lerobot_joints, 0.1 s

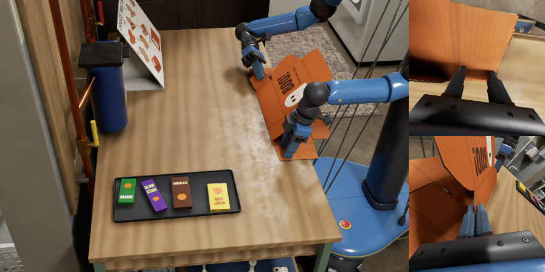R joints 20 13 56 59 -107 13, 427 -147 828, -15 92 -37, 64 37 67, 7. L joints 4 -12 104 2 -77 -8, 420 228 798, 27 -2 -96, 7 100 0, 44. Torso joints 734. Base. Camera 830 1336 1822, -10 -76 -65, -99 12 1
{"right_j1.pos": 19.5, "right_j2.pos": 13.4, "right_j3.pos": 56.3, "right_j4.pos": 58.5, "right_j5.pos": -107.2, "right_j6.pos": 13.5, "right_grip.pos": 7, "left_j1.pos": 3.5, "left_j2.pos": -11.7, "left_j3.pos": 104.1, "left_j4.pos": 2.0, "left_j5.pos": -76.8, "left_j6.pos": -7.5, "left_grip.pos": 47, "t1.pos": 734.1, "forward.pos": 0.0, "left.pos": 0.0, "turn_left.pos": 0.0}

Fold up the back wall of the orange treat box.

{"right_j1.pos": 19.1, "right_j2.pos": 13.6, "right_j3.pos": 56.0, "right_j4.pos": 58.7, "right_j5.pos": -106.9, "right_j6.pos": 14.2, "right_grip.pos": 0, "left_j1.pos": 3.5, "left_j2.pos": -11.4, "left_j3.pos": 102.6, "left_j4.pos": 2.2, "left_j5.pos": -75.4, "left_j6.pos": -7.2, "left_grip.pos": 47, "t1.pos": 733.5, "forward.pos": 0.0, "left.pos": 0.0, "turn_left.pos": 0.0}
